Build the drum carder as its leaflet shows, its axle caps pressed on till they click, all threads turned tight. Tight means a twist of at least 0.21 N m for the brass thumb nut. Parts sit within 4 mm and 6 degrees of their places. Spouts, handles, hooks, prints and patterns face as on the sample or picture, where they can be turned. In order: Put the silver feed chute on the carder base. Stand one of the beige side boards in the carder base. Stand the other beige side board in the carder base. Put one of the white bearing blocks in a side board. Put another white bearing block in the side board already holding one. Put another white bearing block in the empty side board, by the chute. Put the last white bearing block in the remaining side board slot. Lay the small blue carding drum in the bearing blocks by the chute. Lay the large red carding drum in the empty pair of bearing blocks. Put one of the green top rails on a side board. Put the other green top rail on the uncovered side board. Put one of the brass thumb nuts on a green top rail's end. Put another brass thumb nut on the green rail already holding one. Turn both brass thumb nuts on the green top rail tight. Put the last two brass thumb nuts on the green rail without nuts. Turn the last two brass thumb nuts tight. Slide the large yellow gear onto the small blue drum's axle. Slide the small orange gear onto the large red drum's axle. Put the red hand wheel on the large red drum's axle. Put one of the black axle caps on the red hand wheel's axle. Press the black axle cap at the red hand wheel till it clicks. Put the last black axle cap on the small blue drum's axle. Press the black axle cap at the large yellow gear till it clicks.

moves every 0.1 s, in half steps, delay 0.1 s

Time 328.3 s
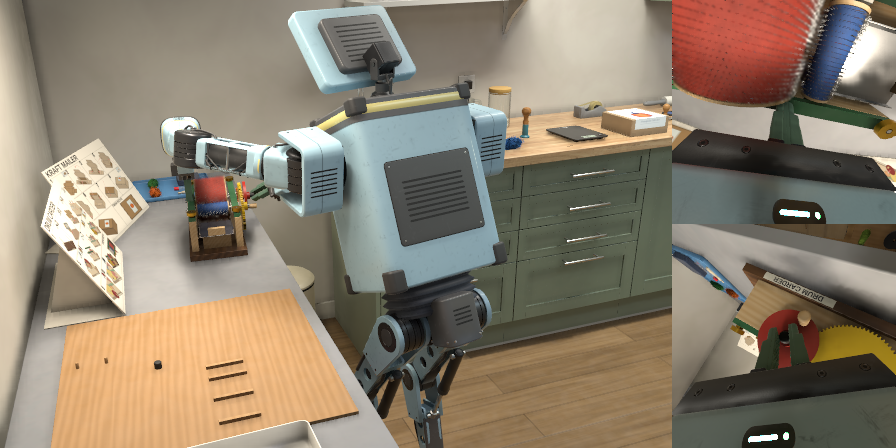C521 R423678775417551523518563425015e538617769 L377671750500600500522500402000e401610677

R507502504
hold
hold
R501502504
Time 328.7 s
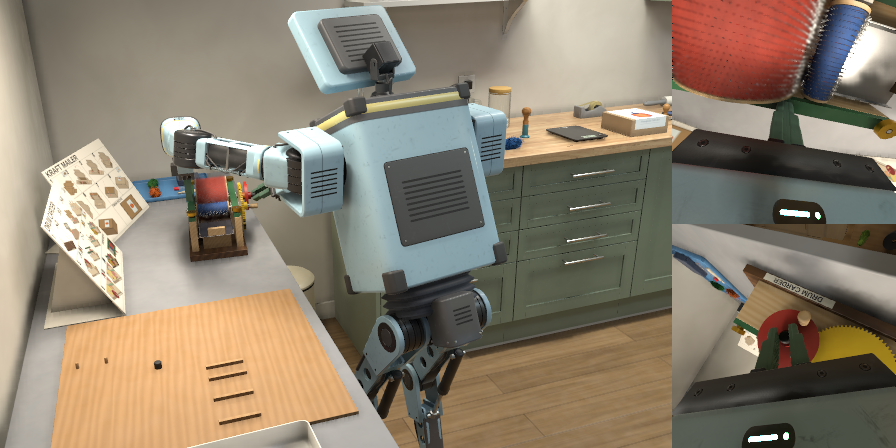C521 R424678775417551523518563424015e539617770 L377671750500600500522500402000e401610677

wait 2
R497502503
R493502501
R491502503
R493502501
hold
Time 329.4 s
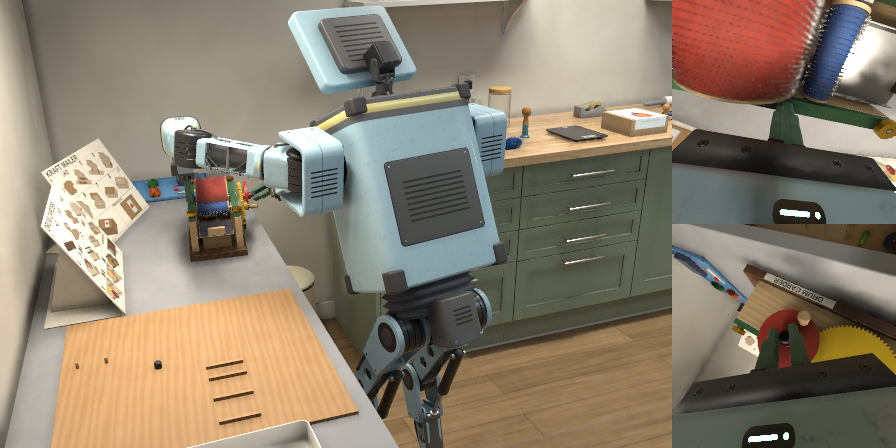C521 R423678776418551524518563424015e538617769 L377671750500600500522500402000e401610677

hold
R494502500500500500514
hold
hold
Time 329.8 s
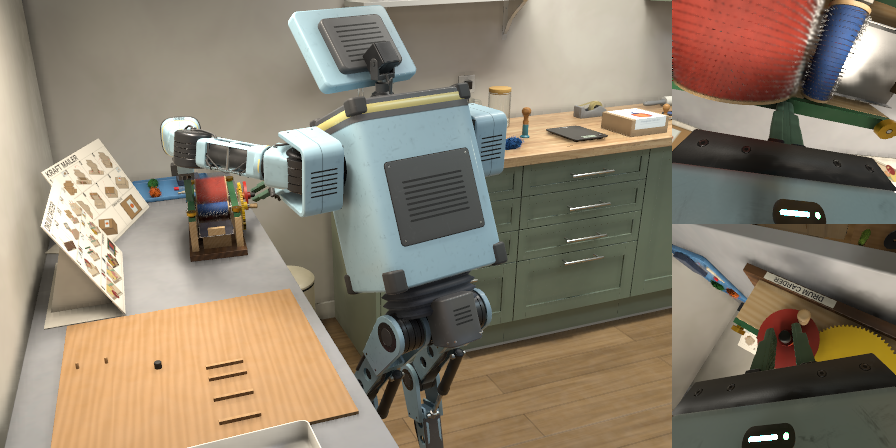C521 R423677775417551524518563425029e538617769 L377671750500600500522500402000e401610677

hold
R510502504499500499500 L500512500
R528502509497502500500 L500494500
R540502512490508501500 L500476500
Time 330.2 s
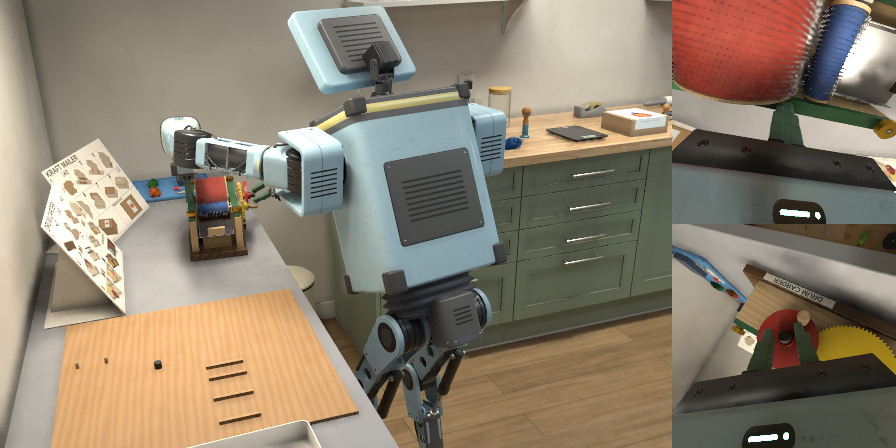C521 R426678777418552524517562423029e541616771 L377671750500600500522499402000e401610677

R537498509479514504500 L500460500
R528496506472518505500 L503444500500504500500
R521498504469518505500 L504426499500510500500e506460500
R516496504467520507500 L524422502500514500500
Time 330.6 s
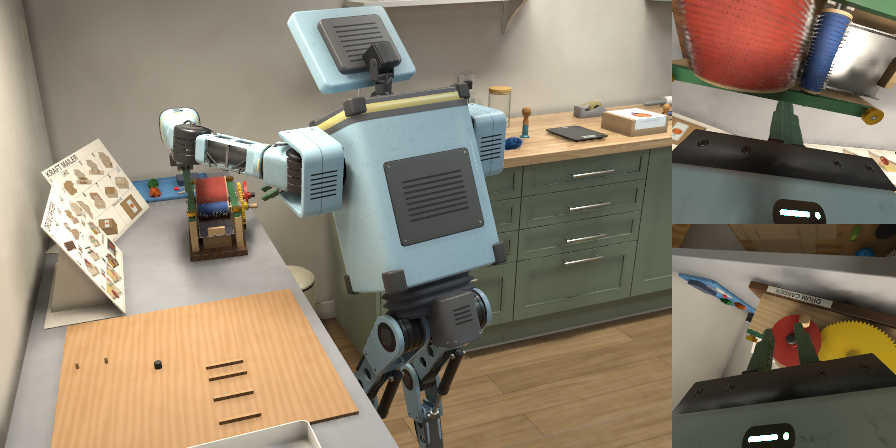C521 R432677778419554524504545411029e547618775 L378657750500600500517500402000e402604677

R514492503467520507500 L555440502500516500500
R513492501469520505500 L582472503500516500500
R510484501469520505500 L592498502500516500500
R508486503469520505500 L586514502499514499500
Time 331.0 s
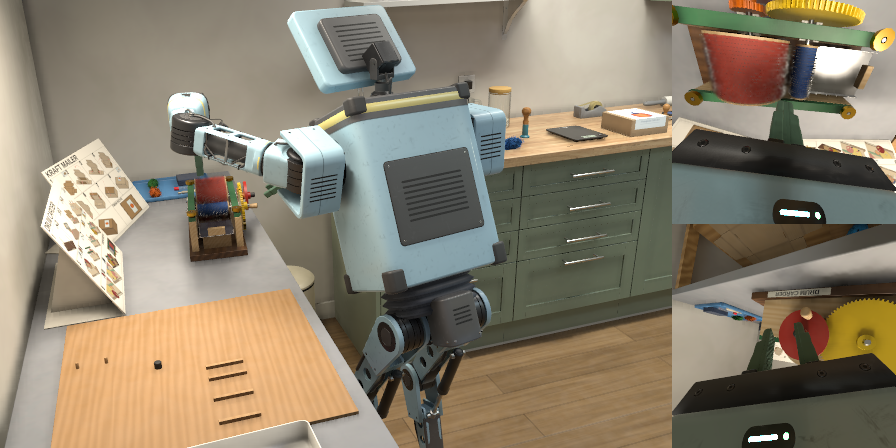C521 R435674778420556523488522403029e551619776 L395652750500600500506500400000e401599674

R506484503470522507500 L569516502499510499500
R504484501470522507500 L547512502500506500500
R506484500469520505500
R504482499469520505500
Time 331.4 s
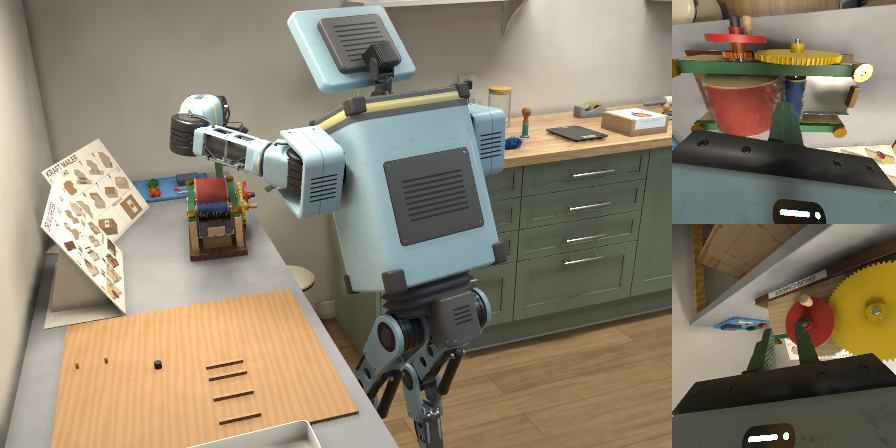C521 R436671779421558523474502404029e553620777 L404653751499600500502500400000e401599674

R501482499470522507500
R503484500470522507500 L500502500
R506484500470522507500
R507484499470522507500
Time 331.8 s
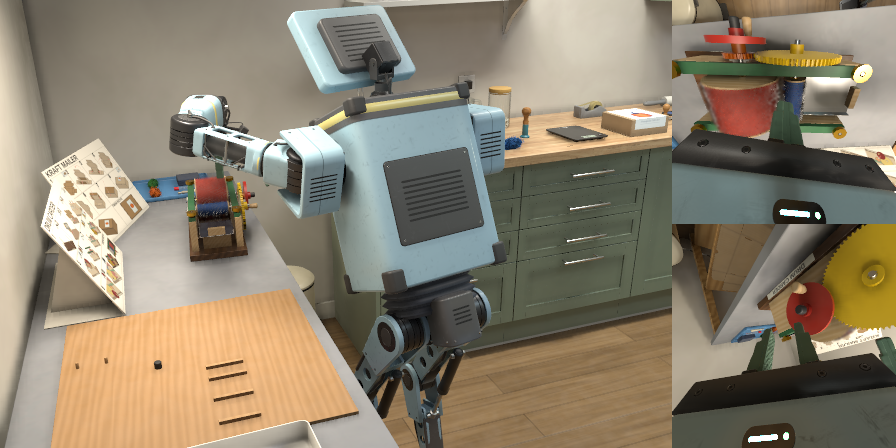C521 R436666779422559522459480411029e555621778 L403654751500600500502500400000e401600674

R507484496470522507500
R507486496472522505500
R510492496470522504500
R514496494469522505500
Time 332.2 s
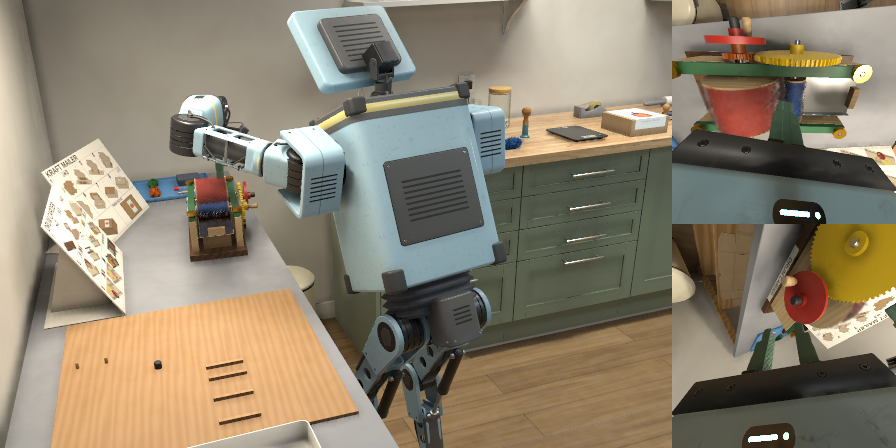C521 R438663778424561521445457428029e556623778 L403654751500600500502500400000e401600674

R517500494470522507500
R518502493472522505500
R518504493472524505500
R517504492472524505500
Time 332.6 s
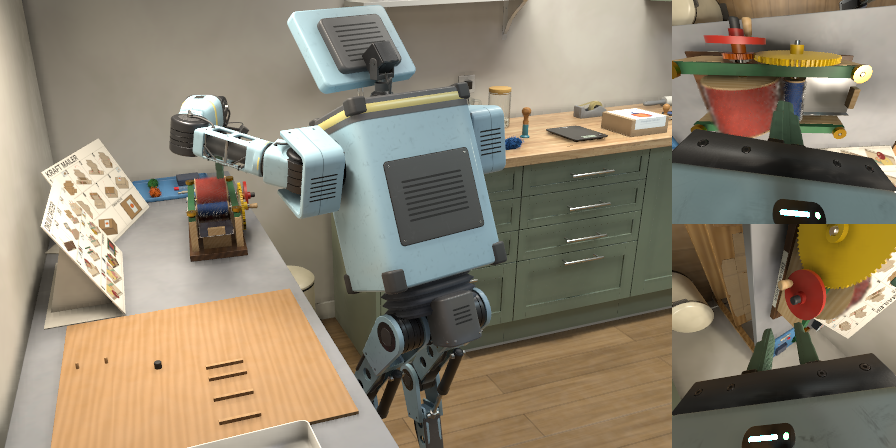C521 R442663776425563521438443447029e560627779 L403654751500600500502500400000e401600674

R518510493472524505500
R517510494472522505500
R516510493472522505500
R517510492472524505500
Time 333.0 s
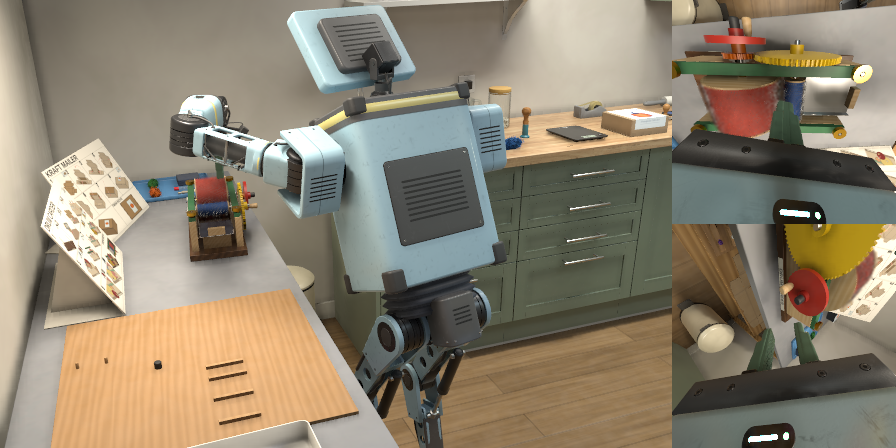C521 R446666775426564520433431475029e562632779 L403654751500600500502500400000e401600674

R517512492472524505500
R516512493472524505500
R514512494473524507500
R516514493473524507500e511520497
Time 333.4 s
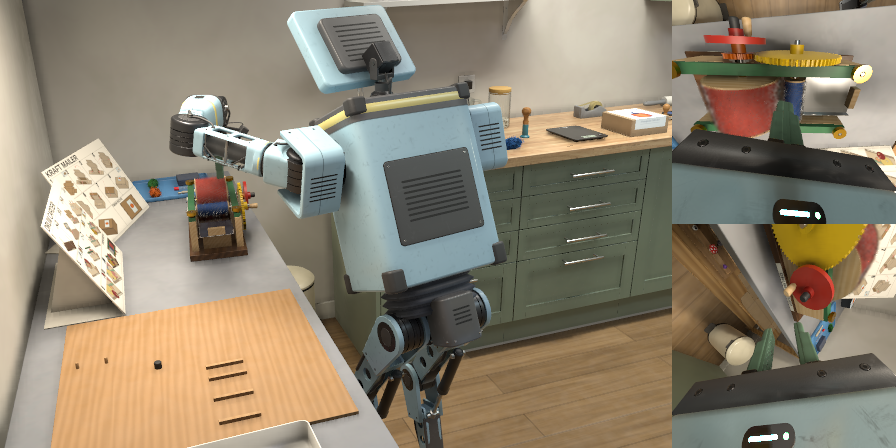C521 R450668773427565520434425503029e565638778 L403654751500600500502500400000e401600674

R516514493472524505500
R517514494472524505500
R517514494473526504500
R516512493473526504500
